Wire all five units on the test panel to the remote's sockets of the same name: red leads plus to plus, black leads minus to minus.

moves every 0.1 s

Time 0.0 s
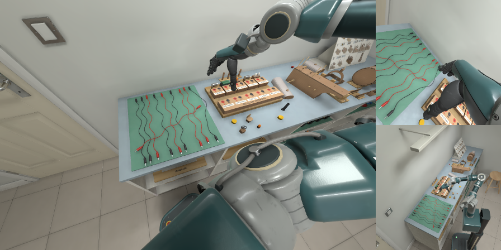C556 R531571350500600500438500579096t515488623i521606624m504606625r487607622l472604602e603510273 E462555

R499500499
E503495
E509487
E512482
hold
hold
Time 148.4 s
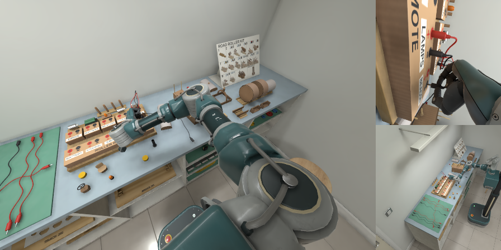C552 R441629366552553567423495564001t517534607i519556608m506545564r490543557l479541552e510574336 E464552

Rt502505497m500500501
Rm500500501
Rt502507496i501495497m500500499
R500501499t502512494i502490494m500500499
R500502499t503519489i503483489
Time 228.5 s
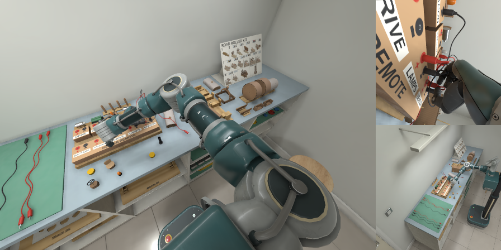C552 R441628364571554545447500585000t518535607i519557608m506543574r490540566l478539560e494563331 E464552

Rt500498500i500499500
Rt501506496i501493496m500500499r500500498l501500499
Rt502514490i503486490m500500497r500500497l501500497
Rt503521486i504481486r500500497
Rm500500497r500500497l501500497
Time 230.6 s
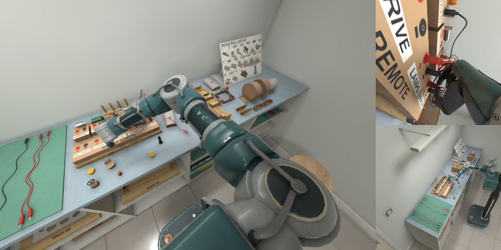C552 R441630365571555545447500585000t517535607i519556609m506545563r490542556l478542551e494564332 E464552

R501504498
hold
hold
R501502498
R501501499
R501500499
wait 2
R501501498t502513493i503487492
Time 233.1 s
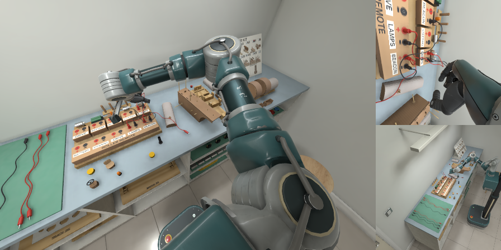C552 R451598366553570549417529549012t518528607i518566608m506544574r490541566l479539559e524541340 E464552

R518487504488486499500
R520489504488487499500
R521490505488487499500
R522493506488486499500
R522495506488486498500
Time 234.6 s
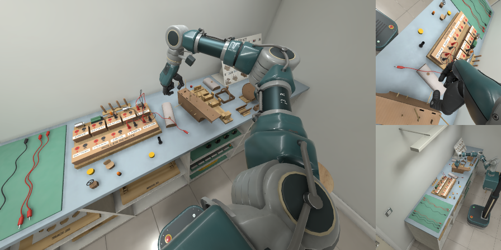C552 R488593377527593523419535453012t518528607i518566608m506544574r490541566l479539559e560545336 E464552

R524499507488486498500
R524499507488486498500
R524499507488486499500
R524499507488486499500
R524500507488486498500e484500504
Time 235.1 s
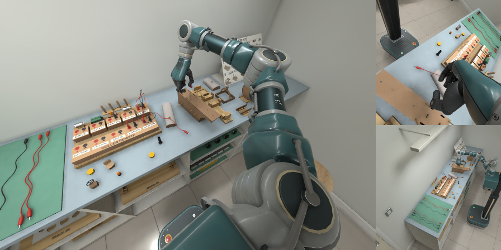C552 R501593381525597508436523427012t518528607i518566608m506544574r490541566l479539559e556547338 E464552

R523501506489486498500e482499505
R523501506489486498500e479501506
R522502505488486498500e474499506
R515504503490488498500e473491504
R510504502493491498500e474486502
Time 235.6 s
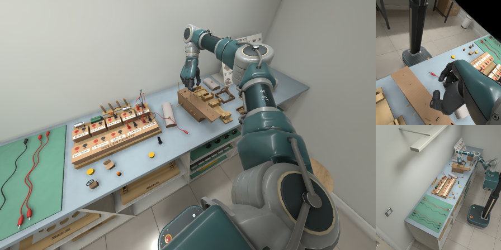C552 R511595383527596495456507411012t518528607i518566608m506544574r490541566l479539559e546545340 E464552

R508505500494493499500e473484501
R509504501495494499500e469485501
R508507502497495499500e472493501
R505513501497496499500e475506501
R503513499498497499500e482510502
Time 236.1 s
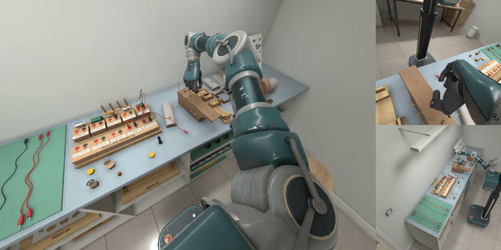C552 R515600385529595489465500406012t518528607i518566608m506544574r490541566l479539559e533539340 E464552

hold
hold
hold
hold
hold
R500500497
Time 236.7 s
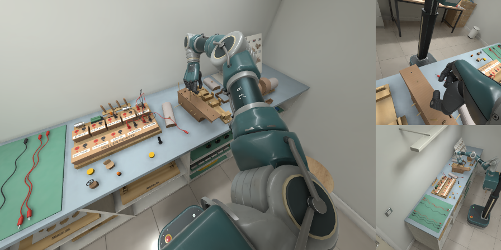C552 R515601385529595490465500406012t518528607i518566608m506544574r490541566l479539559e532540340 E464552

R500500496
hold
hold
hold
B500503500
B502514500
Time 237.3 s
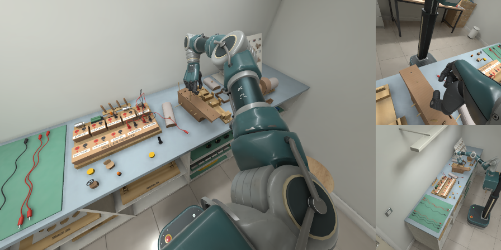C552 R515601385529595490465500406012t518528607i518566608m506544574r490541566l479539559e532539340 E464552

B504530500
B505542500
B505545500
B505537500
B503521499
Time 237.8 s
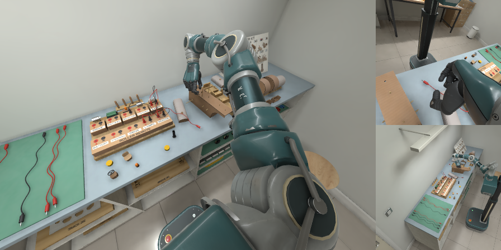C552 R516600385530595490466501406012t518528607i518566608m506544574r490541566l479539559e535539342 E464552

hold
hold
hold
hold
hold
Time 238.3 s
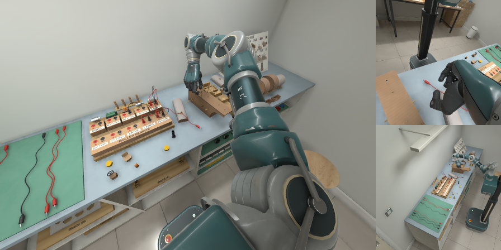C552 R515601385529595490465500406012t518528607i518566608m506544574r490541566l479539559e532539340 E464552

hold
hold
hold
hold
R500501497
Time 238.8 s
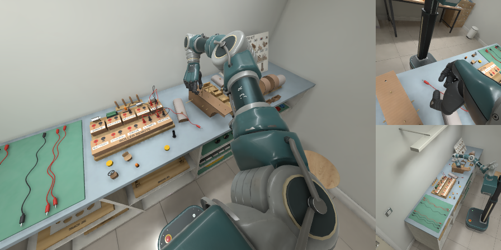C552 R515601385529595490465500406012t518528607i518566608m506544574r490541566l479539559e532539340 E464552

R498508493
R497517489500499500500e509509501
R496530483500498500500e516515502
R495540479500498500500e518521502
R494545477500498500500e516527502
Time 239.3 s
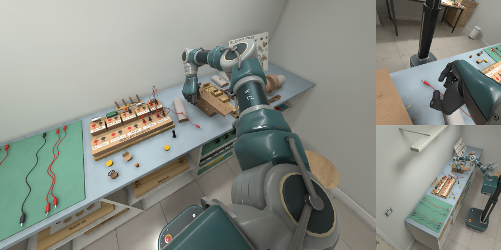C552 R513616378530595490468500405012t518528607i518566608m506544574r490541566l479539559e539544340 E464552

R493547477500498500500e513530500
R493546477500498501500
R494542479
R496533483500499501500
R497522488
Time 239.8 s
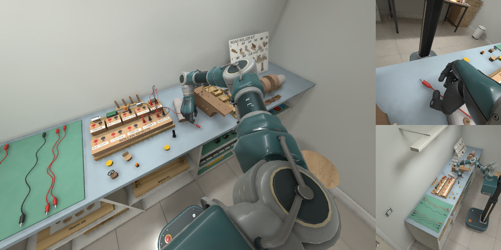C552 R510638368530595491471500404012t518528607i518566608m506544574r490541566l479539559e543556341 E464552

R498511493
hold
R500499499501500500500
hold
R501499498
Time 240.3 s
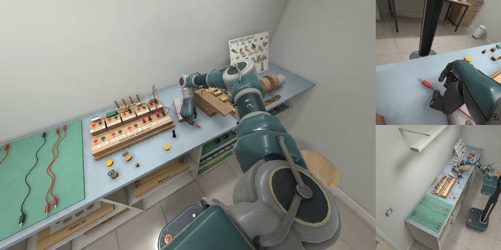C552 R510639367530595491471500404012t518528607i518566608m506544574r490541566l479539559e543557341 E464552

R504504495500501500500
R507510493500502500500
R509514491500503500500
R509515491500503500500
R507513493500502500500
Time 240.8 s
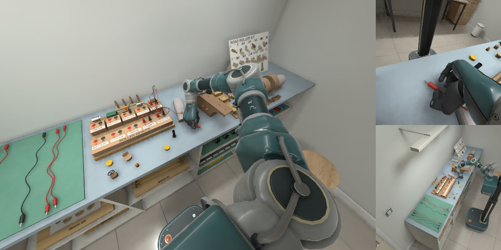C552 R514646364529595490467500406012t518528607i518566608m506544574r490541566l479539559e547559340 E464552

R503511495
R501510497
R501509498
hold
hold
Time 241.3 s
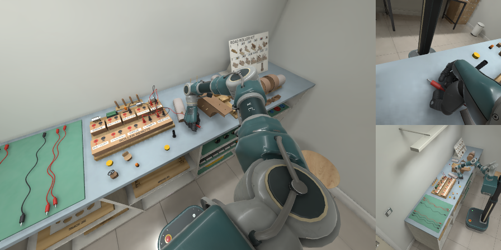C552 R515649364529595490467500406012t518528606i518566607m506544574r490541566l479539559e547562340 E464552

Rt500503500i500498500
Rt500505500i501495500
hold
R500502498i500496501
Ri500496501
Rt499502501i500496501
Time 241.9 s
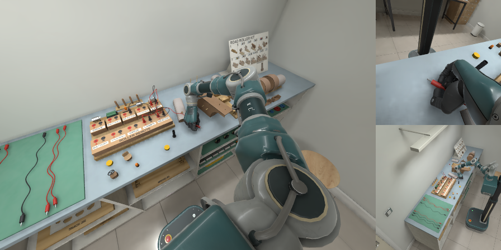C552 R515649364529595490467500406004t518532606i518560608m506544574r490541566l479539559e547562340 E464552

Rt499503500i500495500
Rt499503500i500495500
Rt500500499i500499499
Rt500503498i501496498m500500498r500500498l500500498
Rt500506497i501494496m500500497r500500497
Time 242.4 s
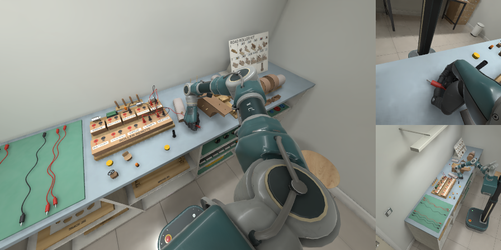C552 R514650364529595490467500406002t518534605i519557607m506544573r490541565l479539559e547562340 E464552

R501502499i501494497m500500497r500500497l500500497
Rt500506498i501493498m500500497r500500497
Rm500500497r500500497l501501498
Rm500500497r500500497l501501498
hold
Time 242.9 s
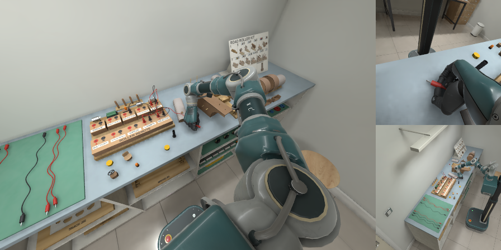C552 R515650364529595490467500406000t518535605i519556607m506544568r490541560l479540555e547562340 E464552

Rm500500497r500501497l500500498
R501501499
R501496499t501506497m500500497r500501498l500500498
R500489499501501500500
R497481499502502500500t501505498i501495497m500501498r499501498l500501498
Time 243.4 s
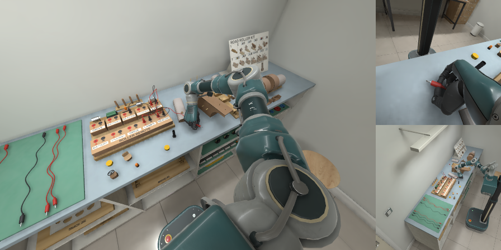C552 R515647364529595490466501406000t518535605i519557608m506544564r490542557l479541552e548561339 E464552

R494476499504504501500t500503499i500497498
R487467500507508502500t500502500r500501500l500501500
R482458502510511503500m500500501
R479452503511513504500r500500501l500500501
R477449503512514504500r500500501e518474493
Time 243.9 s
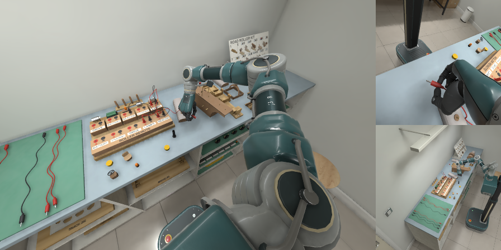C552 R506626366523597501449513415002t518534606i518557608m506545564r490542557l478542552e558551337 E464552

R476449503513514504500
R476449503513514504500
R477450503513514503500
R477449503513514504500
R476450503513514504500e503480495
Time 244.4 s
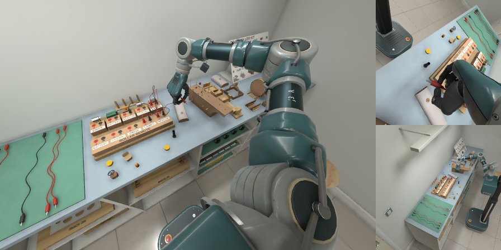C552 R493599369519596519428527436002t518534606i518557608m506545564r490542557l478542552e565539333 E464552

R474451503513513504500e498477496
R470453504513513504500
R468456505513514504500
R466459506513514504500
R463460506513514504500e477476500
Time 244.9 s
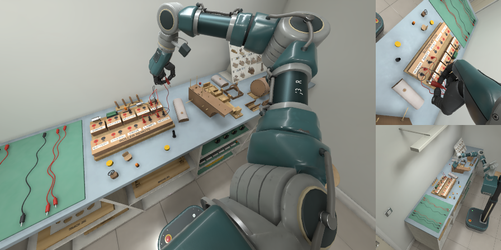C552 R476575373520591537413533464002t518534606i518557608m506545564r490542557l478542552e561528332 E464552

R460462507513514504500e472475500
R458465506513514503500t501504498m500500501e468475499
R456471505513513504500i501496498e465477498
R454477504514513504500t501505497m500500499r500500499
R452485503514514504500t501506497i501495497l501500499
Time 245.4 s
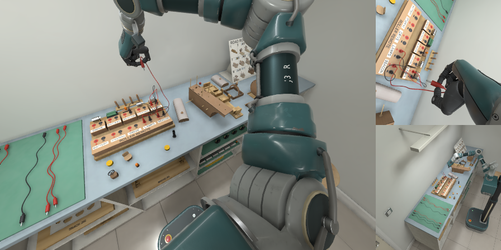C552 R453559378526582551405532496001t518535606i519557608m506545564r490542557l478541552e543514331 E464552

R448491502514514504500i501494497
R446498500513514504500t501507497i501493497r499501499l500500499e445488492
R444504499513513504500m500501499e441491489
R445510498514513504500t501508497
R448516498514513503500
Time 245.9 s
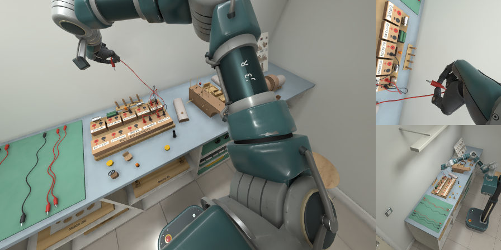C552 R424560379535570562407522528001t518535606i519556608m506545563r489543556l478541551e513509326 E464552

R456528499513513503500e444525493
R465540499512512504500e454541502
R478551499510510503500e467548507
R489556499509508502500e476549508
R494557499508507502500e481546505
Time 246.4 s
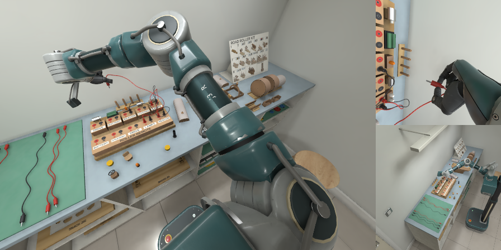C552 R411584379544561566413511549001t518535606i519557608m506545563r489543556l478541551e492528326 E464552

R496556498507506502500e482542501
R496556497506506501500t501506497e481546498
R496556498506506501500t501504498i501496498e480547494
R496554499506506502500t501503499i501497499m500499501l501500501
R497549499506505502500r500499501
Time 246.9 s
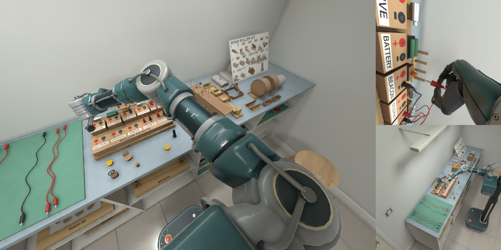C552 R409613379551555567420502559001t518535606i519557608m506545563r489543556l478541551e482550324 E464552

R498538498504503501500m500499502e489538490
R499526498i500495497m500500501e493528493
R500513499i500496498e496516496
hold
Rm500500501r500500501l500500501
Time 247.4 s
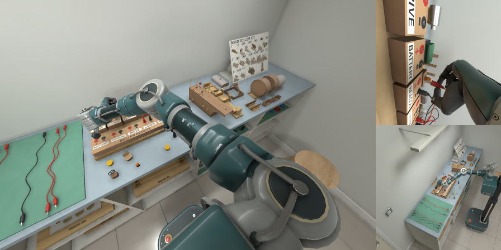C552 R409623379552553567421500561001t518534606i518557608m506545564r490542557l478541552e479562322 E464552

hold
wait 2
R501499499
R502498500
hold
hold
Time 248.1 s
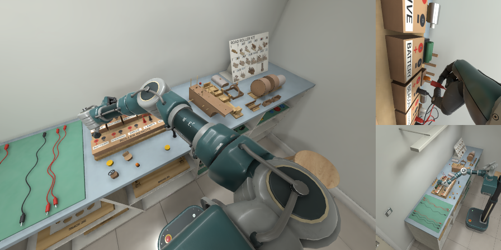C552 R409623379551553567420500561001t518534606i518557608m506544565r490542558l478541553e480562322 E464552

hold
R502505500499501499500
R504509502498501498500
R503509503
R502507501
R501506499
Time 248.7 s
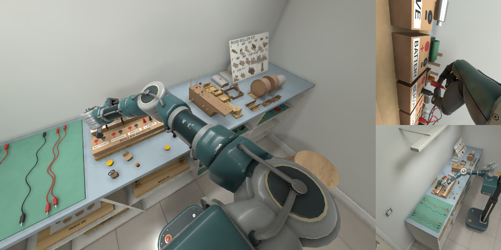C552 R410626381553554566421503561001t518534606i518557608m506544565r490542558l478541553e479564321 E464552

R501504499
R501503499
R500503499
R500502499
hold
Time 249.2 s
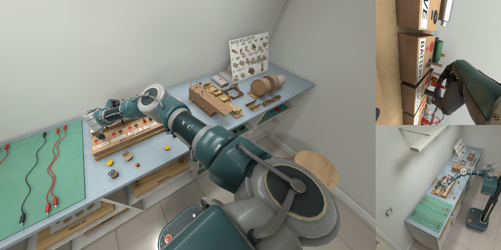C552 R411628381553554566421503561001t518534606i518557608m506544565r490542558l478541553e479566321 E464552

hold
R500502497t501506497i501494496
R500503496t502511495i502490494
R500503495t502516492i503485491m500500499r500500499e499507498
R500504495t503518491i504484490l501500499e500509498
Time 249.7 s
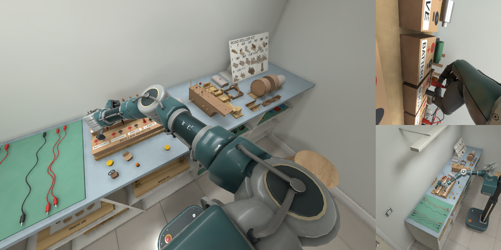C552 R410629380553554566421503561000t518536605i519556607m506544565r490542558l478541553e479567321 E464552

R501505497499499499500t503519489i504482488m500500498r500501498e500507499
R502505498t504520488i505480486e500506500
R502504497500500500500t504521487i505479485m500501499
R502504496l500500499
R501505495
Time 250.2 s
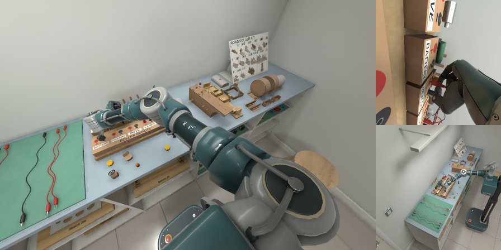C552 R411630380553554566421503561000t518537605i519557607m506545563r490543556l478541551e480568321 E464552

R500506495
R499507496
R499508497
R500509498e500511497
R501509498e501513498
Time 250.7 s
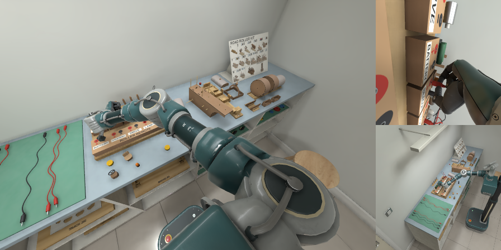C552 R410631380553554566421502561000t517538605i519557607m506545563r490543556l478541551e479570321 E464552

R502510498
R502507497
hold
R501507496
R500503496
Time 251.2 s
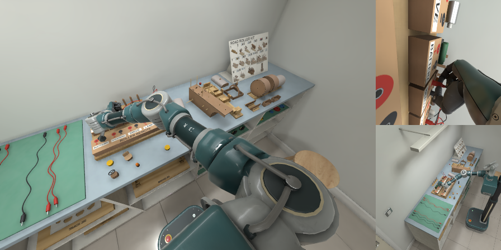C552 R410632381553554566421502561000t517538605i519557607m506545563r490543556l478541551e480572321 E464552

R499499497
R499499497
hold
hold
Rt502511494i503488493
Rt499500500i500499500
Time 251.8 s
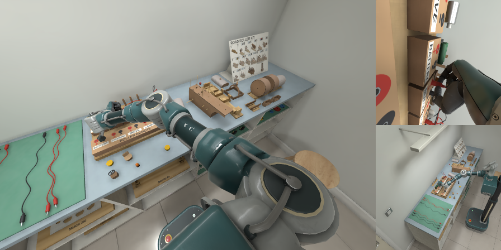C552 R411632380553554566421503561000t518537605i518557607m506545563r490543556l478541551e480571321 E464552

Rt500499500i500501500
R499498497t500499500
R499490497t501499499i500501499
R499481496t501498501i500501499
R499472496500500500500t500491501i499509499m500499504r500498503l500500502
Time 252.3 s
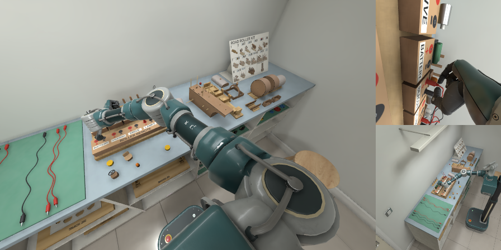C552 R410627379553554566421503561004t518533606i518560607m506545563r490543556l478541551e481569322 E464552

R499467495498499500500t498486501i498514500m500498507r500497504l500499503
R504465492492497501500t497484503i498517501m500498508r500498507l501498506
R511466489487494502500t497484509i498516509m500500506l501499503e527473522
R518473486484493503500t498485515i498516517m500500504r500500504e534474523
R521482483482492503500t499489513l500500502
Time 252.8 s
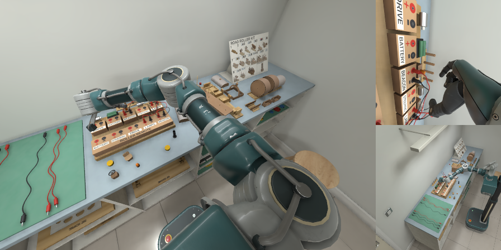C552 R415612373545568558415512552043t515508620i514588622m506543573r490540564l479540556e492557331 E464552

R523490481482492503500t500495507i500504506r500500502
R524494479482492503500m500500501
R525495478482492503500t500499500r500500501l500500502
R526497478482492503500t500498500
R527499478482493503500l501500501
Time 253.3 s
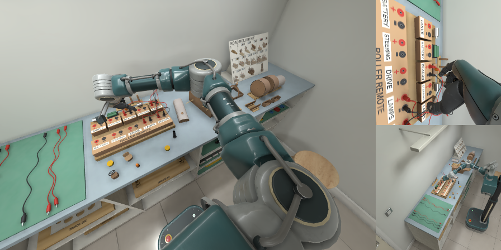C552 R427610362532586539408520532047t515504624i515590624m506543574r490540566l478539559e514554339 E464552

R527499477482493503500
R526499477481492503500
R526500478481492502500
R526501478482492502500e532503501
R526501478482492503500
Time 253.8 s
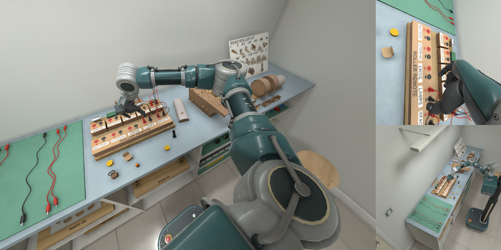C552 R441609350524596514403522511048t515503624i515590624m506543574r490540566l479540559e533556341 E464552

R526500478482492503500
R525501479481492503500
R524504480481492503500
R522507482482492503500
R520510483482492503500
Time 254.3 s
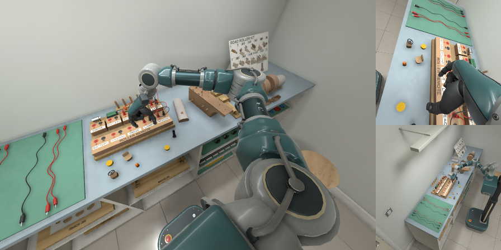C552 R452610339518598487402517491048t515503624i515590624m506543574r490540566l479540559e548561340 E464552

R518514485482493503500
R515520488482493502500
R512525490482492502500
R509530492482492503500
R507532494483492503500
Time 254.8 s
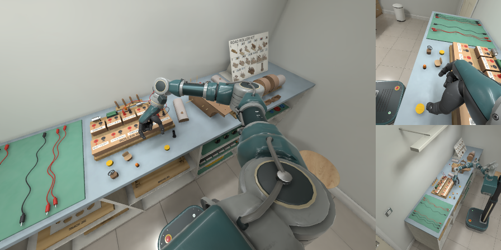C552 R460623332517588456404504472048t515503624i515590624m506543574r490540566l479540559e551572337 E464552

R504529496488494502500e491518497
R502523497493497501500
R501513497
hold
R500500499
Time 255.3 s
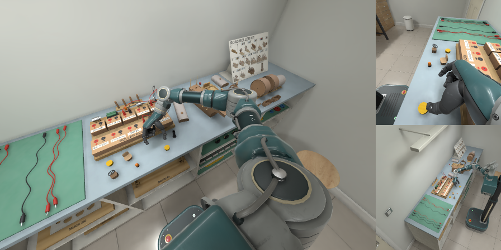C552 R461631331518584449406500467048t515503624i515590624m506543574r490540566l479540559e549578336 E464552

hold
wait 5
B500502500
B501508500
B502518500
B503529501
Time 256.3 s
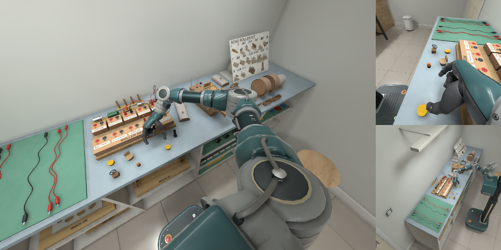C552 R461631331518584449405500467048t515503624i515589624m506543574r490540566l479540559e547578336 E464552

B504538501
B504546501
B505553500
B506559500
B507563500
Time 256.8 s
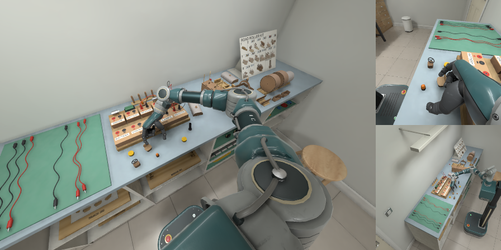C552 R461631331518584449405500467048t515503624i515589624m506543574r490540566l479540559e548578336 E464552

R499500499 B507566501
B507568501
B506569501
B506568501
B506566501
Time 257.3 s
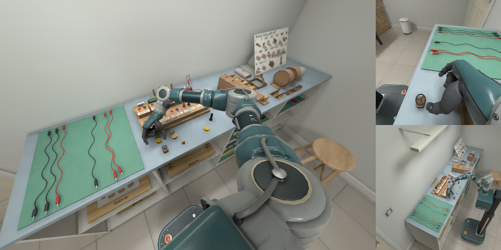C552 R461631331518584449405500467048t515503624i515589624m506543574r490540566l479540559e549578336 E464552

B507563500
B506558500
B505551500
B504544501
B504536501
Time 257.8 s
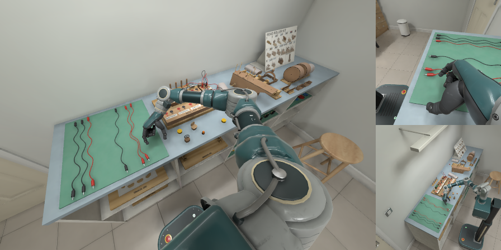C552 R462631332518584449405500467048t515503624i515589624m506543574r490540566l479540559e549578337 E464552

B503527500
B502517500
B500508500
hold
hold
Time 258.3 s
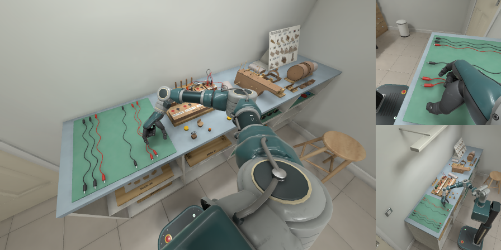C552 R462631332518584449405500467048t515503624i515589624m506543574r490540566l479540559e549578336 E464552

hold
hold
hold
hold
hold
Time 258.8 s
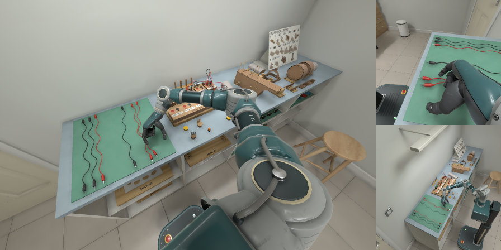C552 R461631331518584449405500467048t515503624i515589624m506543574r490540566l479540559e548578336 E464552

R496504496
R493508494
R492512493
R494511495
R497507497
